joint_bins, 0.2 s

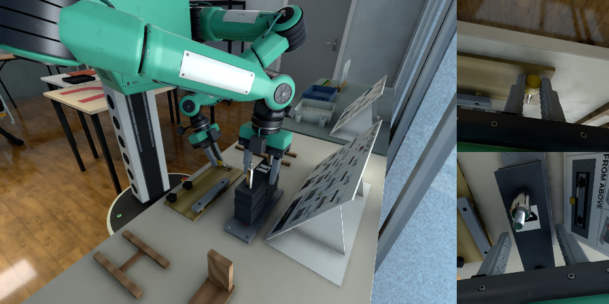R joints 95 14 -111 83 -85 74 -33, 624 -25 126, 1 -7 -100, 98 18 0, 59. L joints 92 4 -133 126 -135 78 -33, 397 41 25, 47 9 -88, -18 98 0, 19. Torso joints 570. Base. Camera 875 -399 462, -59 61 -53, 72 70 1

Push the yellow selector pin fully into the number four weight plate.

128 128 128 128 128 128 128 137 128 128 128 128 128 128 128 22 128 128 128 128
